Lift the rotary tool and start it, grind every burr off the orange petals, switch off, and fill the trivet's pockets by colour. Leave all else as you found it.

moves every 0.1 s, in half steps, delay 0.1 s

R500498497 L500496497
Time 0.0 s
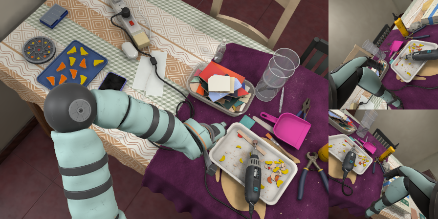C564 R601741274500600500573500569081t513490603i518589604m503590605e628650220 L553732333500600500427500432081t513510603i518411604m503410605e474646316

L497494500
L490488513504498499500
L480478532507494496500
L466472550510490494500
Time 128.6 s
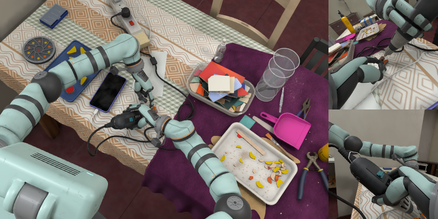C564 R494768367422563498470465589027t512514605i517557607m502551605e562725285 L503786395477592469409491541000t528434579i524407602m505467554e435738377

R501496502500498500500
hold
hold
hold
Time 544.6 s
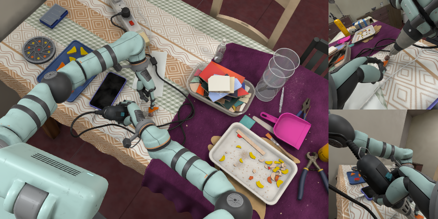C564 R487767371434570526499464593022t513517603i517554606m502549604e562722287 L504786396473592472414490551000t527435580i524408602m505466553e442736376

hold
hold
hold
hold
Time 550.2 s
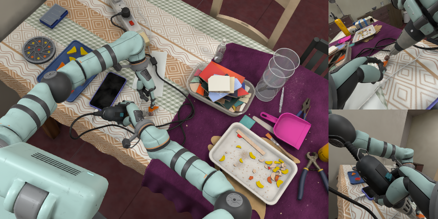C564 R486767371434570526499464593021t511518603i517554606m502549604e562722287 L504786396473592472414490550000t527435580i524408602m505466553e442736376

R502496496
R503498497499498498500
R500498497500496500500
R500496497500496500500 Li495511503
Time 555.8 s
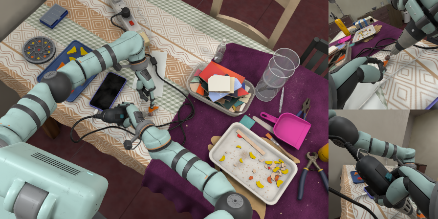C564 R486768370433570523495464593021t511518603i517554606m502549604e562723286 L504786396473592472414490550000t527435580i524407602m505466553e442736376

hold
hold
hold
hold
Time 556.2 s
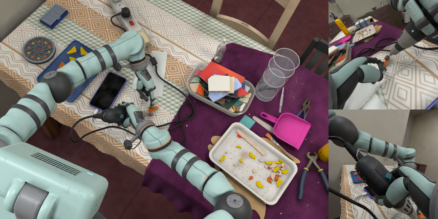C564 R486768370433570523495464593021t511518603i517554606m502549604e562723286 L504786396473592472414490550000t527435580i524408602m505466553e442736376

hold
hold
hold
hold
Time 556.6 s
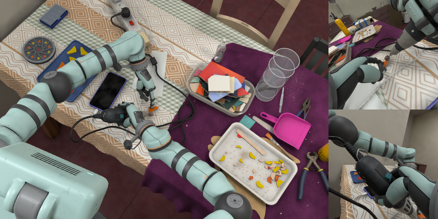C564 R486768370433570523495464593021t511518603i517554606m502549604e562723286 L504786396473592472414490550000t527435580i524408602m505466553e442736376

hold
hold
hold
hold
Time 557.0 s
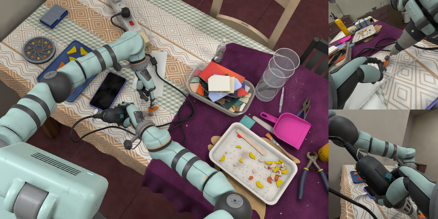C564 R486768370433570523495464593021t511518603i517554606m502549604e562723286 L504786396473592472414490550000t527435580i524408602m505466553e442736376

hold
R499496498 Li493512502
hold
R499496498499502498500
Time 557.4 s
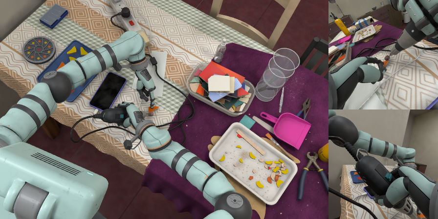C564 R486768370433570523495464593021t511518603i517554606m502549604e562723286 L504786396473592472414490550000t527435580i524408602m505466553e442736376

L493516498i493513503
hold
hold
hold
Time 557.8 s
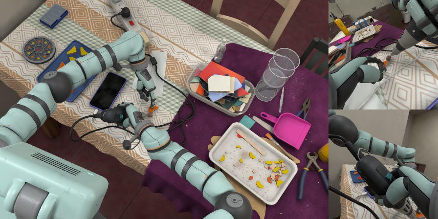C564 R485768370433570524496465594021t511518603i517554606m502549604e562723286 L504786396473592472414490550000t527435580i524408601m505466553e442736376

hold
hold
Li493513504
hold
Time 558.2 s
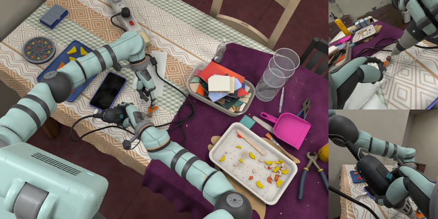C564 R485768370433570524496465594021t511518603i517554606m502549604e562722286 L504786396473592472414490550000t527435580i524408601m505466553e442736376

hold
hold
Li493512504
hold
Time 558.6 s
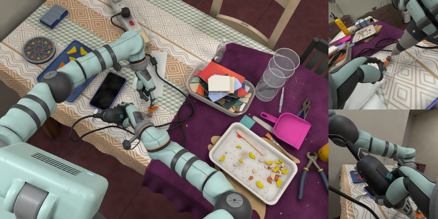C564 R485768370433570524496465594021t511518603i517554606m502549604e562722286 L504786396473592472414490550000t527435580i524408602m505466553e442736376

hold
hold
Li493511503
R503498500
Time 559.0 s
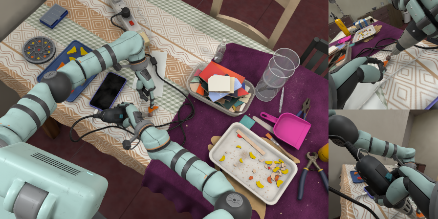C564 R485768370433570524496465594021t511518603i517554606m502549604e562722286 L504786396473592472414490550000t527435580i524408602m505466553e442736376

Li493510503
hold
hold
Li493511503
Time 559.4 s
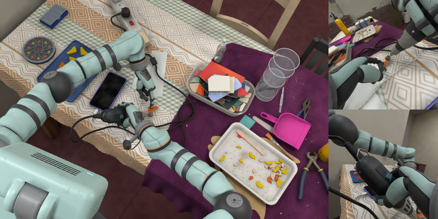C564 R486768370433570524496465594021t511518603i517554606m502549604e562723286 L504786396473592472414490550000t527435580i524408602m505466553e442736376

hold
hold
Li493511502
hold
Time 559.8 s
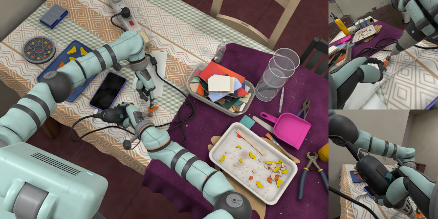C564 R486768370433570524496465594021t511518603i517554606m502549604e562723286 L504786396473592472414490550000t527435580i524408602m505466553e442736376

Li493510502
hold
R501496502 Li493511503
hold
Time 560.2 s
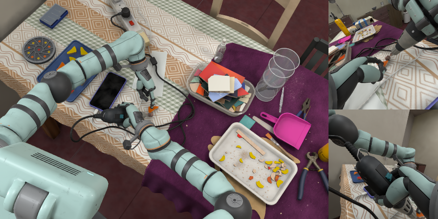C564 R486768370433570524496465594021t511518603i517554606m502549604e562723286 L504786396473592472414490550000t527435580i524408601m505466553e442736376

Li493512503
hold
Li493512504
Li493512504
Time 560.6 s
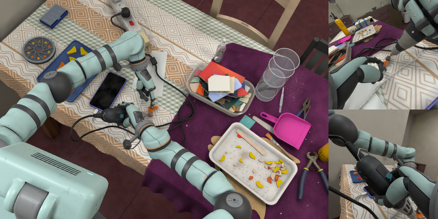C564 R486768370433570524496465594021t511518603i517554606m502549604e561723287 L504786396473592472414490550000t527435580i524408601m505466553e442736376

hold
R502496499500498500500
R502494499
hold
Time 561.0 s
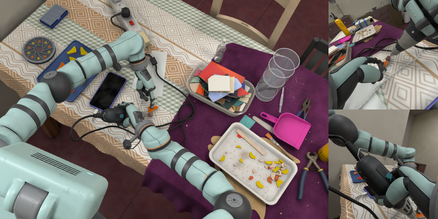C564 R486768370433570523496465594021t511518603i517554606m502549604e562723286 L504786396473592472414490550000t527435580i524408602m505466553e442736376

R503494500500498500500
hold
hold
hold
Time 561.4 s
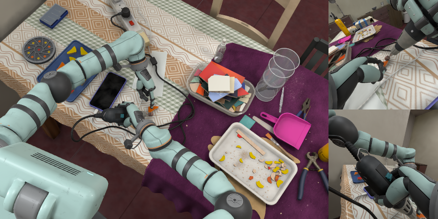C564 R486768370433570523495465593021t511518603i517554606m502549604e562722286 L504786396473592472414490550000t527435580i524408602m505466553e442736376

hold
hold
hold
Li494511503
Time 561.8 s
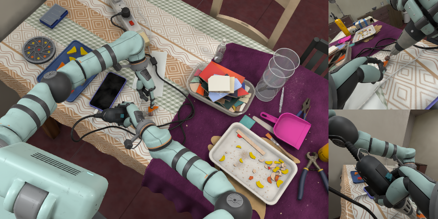C564 R486768370432570523495465593021t511518603i517554606m502549604e562722286 L504786396473592472414490550000t527435580i524408602m505466553e442736376

hold
hold
hold
hold
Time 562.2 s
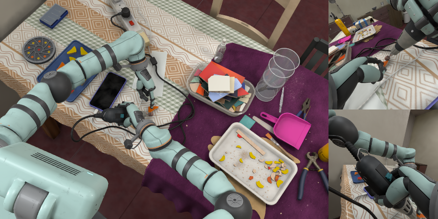C564 R486768370432570523495465593021t511518603i517554606m502549604e562722286 L504786396473592472414490550000t527435580i524408602m505466553e442736376

hold
R501498502 Li493512502
hold
hold
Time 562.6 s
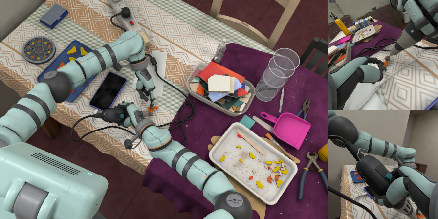C564 R486768371432570523495465593021t511518603i517554606m502549604e561723287 L504786396473592472414490550000t527435580i524408602m505466553e442736376

hold
Li494511503
Li494510503
hold
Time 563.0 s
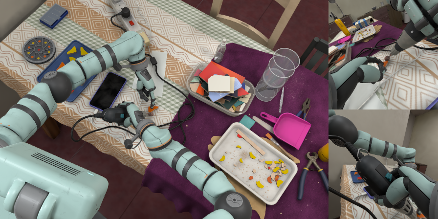C564 R486768371432570523495465593021t511518603i517554606m502549604e562723287 L504786396473592472414490550000t527435580i524408601m505466553e442736376

hold
Li493511504
hold
Li493512504
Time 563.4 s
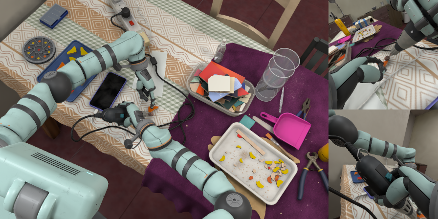C564 R486768371432570523495465593021t511518603i517554606m502549604e561723287 L504786396473592472414490550000t527435580i524407602m505466553e442736376

hold
hold
hold
R503496500
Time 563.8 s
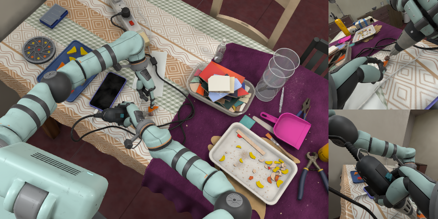C564 R486768371432570523495465593021t511518603i517554606m502549604e561723287 L504786396473592472414490550000t527435580i524408602m505466553e442736376

hold
hold
R500496500
hold
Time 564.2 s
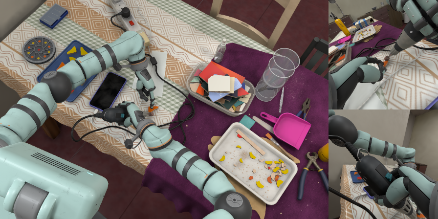C564 R486768371432570523495465593021t511518603i517554606m502549604e562723287 L504786396473592472414490550000t527435580i524408602m505466553e442736376

hold
Li494512503
hold
hold
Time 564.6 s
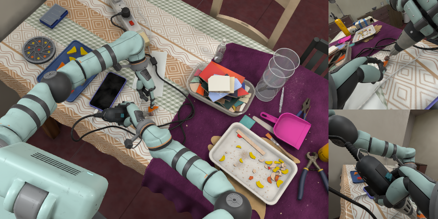C564 R486768371432570523495465593021t511518603i517554606m502549604e561723287 L504786396473592472414490550000t527435580i524408602m505466553e442736376

R500496500502502499500
hold
R500496500
hold
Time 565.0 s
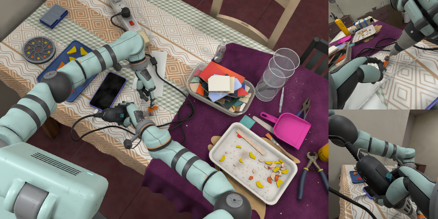C564 R486768371433570524496464593021t511518603i517554606m502549604e561723286 L504786396473592472414490550000t527435580i524408602m505466553e442736376

hold
hold
hold
hold
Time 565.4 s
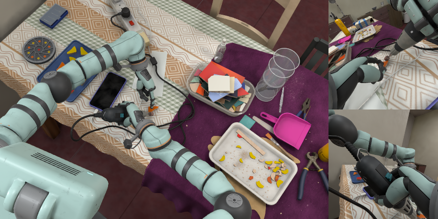C564 R486768371433570524496464593021t511518603i517554606m502549604e561723286 L504786396473592472414490550000t527435580i524408602m505466553e442736376

Li493512503
hold
R501496502
hold
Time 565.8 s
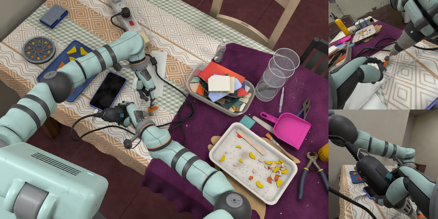C564 R486768371433570524496464593021t511518603i517554606m502549604e561723287 L504786396473592472414490550000t527435580i524408602m505466553e442736376

hold
hold
hold
Rt502510498
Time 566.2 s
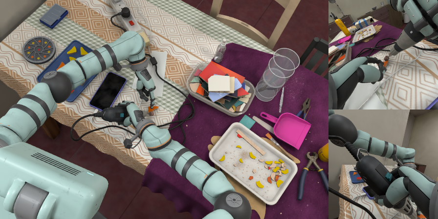C564 R486768371433570524496464593021t511518603i517554606m502549604e561723287 L504786396473592472414490550000t527435580i524408602m505466553e442736376

hold
Rt503510498
Li493511504
hold
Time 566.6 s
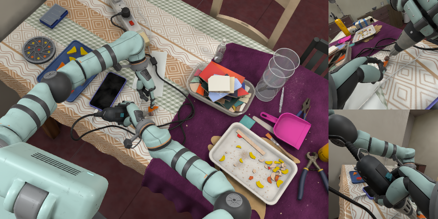C564 R486768371433570524496464593020t512518602i517554606m502549604e561723287 L504786396473592472414490550000t527435580i524408602m505466553e442736376

hold
Li493510503
Li493511503
hold
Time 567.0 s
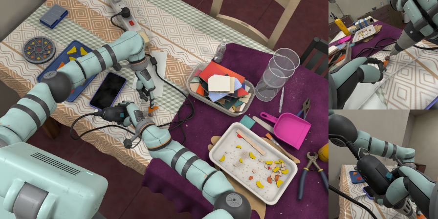C564 R486768371433570524496464593020t513518602i517554606m502549604e561723287 L504786396473592472414490550000t527435580i524407602m505466553e442736376

hold
Li493511503
R503496500
hold
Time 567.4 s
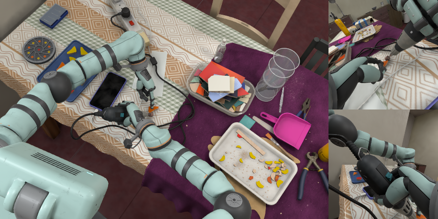C564 R486768371433570524496464593020t513518602i517554606m502549604e561723287 L504786396473592472414490550000t527435580i524406602m505466553e442736376

hold
R500496500
Li493512503
hold
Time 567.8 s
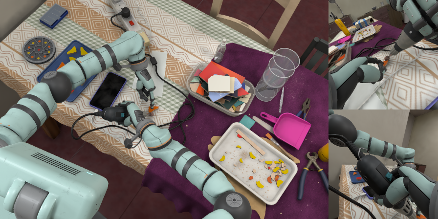C564 R486768371433570524496464593020t513518602i517554606m502549604e561723287 L504786396473592472414490550000t527435580i524406602m505466553e442736376

Li494513503
Li493514503
hold
Li493514503
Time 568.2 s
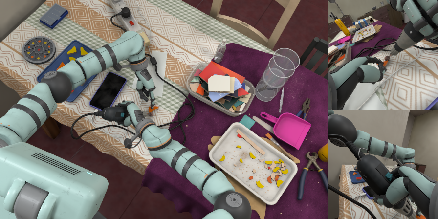C564 R486768371433570524496464593020t513518602i517554606m502549604e561723287 L504786396473592472414490550000t527435580i524407601m505466553e442736376

Li494515503
R500496500
R498496501500502500500 Li494513504
Li493514504
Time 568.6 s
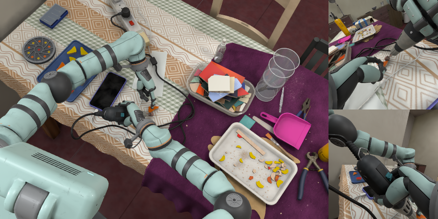C564 R486768371433570524496464593020t513518602i517554606m502549604e561723287 L504786396473592472414490550000t527435580i524407601m505466553e442736376

Li494512504
Li494514504
R501496502
Li493515504
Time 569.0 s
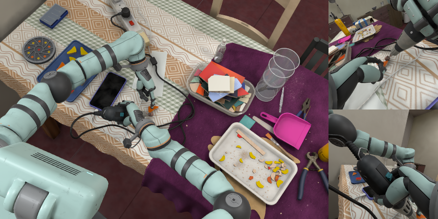C564 R486768372433570525497464593020t513518602i517554606m502549604e561723287 L504786396473592472414490550000t527435580i524407601m505466553e442736376

R500496500499500498500 Li493516504
hold
hold
R500494500500500500500
